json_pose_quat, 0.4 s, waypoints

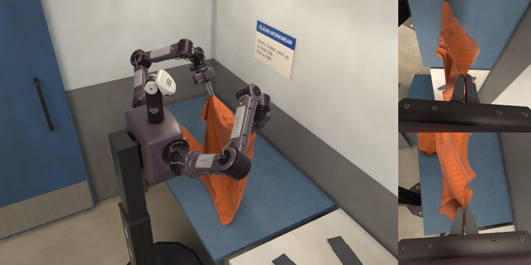R 416 -212 1357, 17 42 -89, 98 -8 15, 3. L 420 159 1356, 17 -42 -89, 99 6 16, 3. Base. Camera -373 -1196 2237, 38 72 -58, 88 -48 -1
{"right": {"position": [0.416, -0.212, 1.357], "rotation": [0.093, -0.704, -0.671, -0.213], "gripper": 0.003}, "left": {"position": [0.420, 0.159, 1.356], "rotation": [0.213, 0.678, 0.697, -0.095], "gripper": 0.003}, "base": [0.000, 0.000, 0.000]}

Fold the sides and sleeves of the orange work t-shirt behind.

{"right": {"position": [0.416, -0.212, 1.395], "gripper": 0.001}, "left": {"position": [0.420, 0.159, 1.393], "gripper": 0.004}}
